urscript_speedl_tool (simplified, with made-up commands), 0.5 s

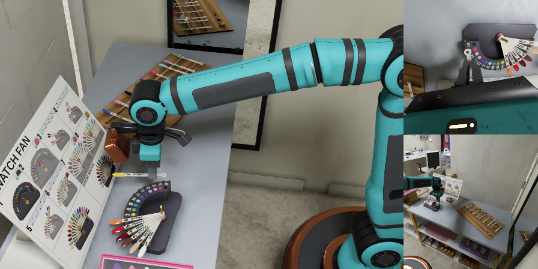R -98 870 839, 0 100 1, 2 1 -100, 8. Camera 1729, 2 66 75, 100 -3 0

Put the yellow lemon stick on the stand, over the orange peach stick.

speedl(in_tool([-0.006, 0.122, 0.017, 0.00, 0.00, -0.04]), a=5)
rq_move(255)
